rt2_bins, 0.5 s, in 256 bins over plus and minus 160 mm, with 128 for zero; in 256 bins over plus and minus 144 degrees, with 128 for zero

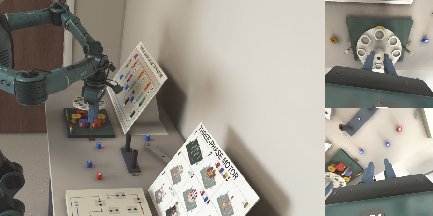R 436 -281 177, 0 1 -100, -42 -91 0, 30. L 464 7 128, 0 0 -100, -21 -98 0, 27. Base. Camera 188 -1735 896, 30 86 -41, 95 -27 13

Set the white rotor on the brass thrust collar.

0 128 128 128 128 128 128 186 128 128 123 128 128 128 255 128 128 128
